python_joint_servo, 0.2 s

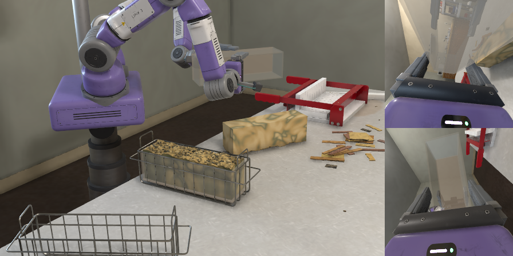R joints 14 42 -23 115 91 87 105, 481 -172 263, 53 85 0, 0 0 -100, 90. L joints 12 54 24 133 -33 -69 56, 472 -73 263, 72 -69 0, 0 0 -100, 90. Torso joints 222. Camera 122 -1645 629, 12 93 -35, 99 -14 -4
right.servo_j([0.242, 0.735, -0.396, 2.001, 1.591, 1.527, 1.839])
right.gripper.move(0.090)
left.servo_j([0.208, 0.951, 0.410, 2.327, -0.579, -1.208, 0.975])
left.gripper.move(0.090)
torso.move(0.222)

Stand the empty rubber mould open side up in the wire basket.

right.gripper.move(0.080)
left.servo_j([0.207, 0.948, 0.411, 2.328, -0.577, -1.207, 0.975])
left.gripper.move(0.094)
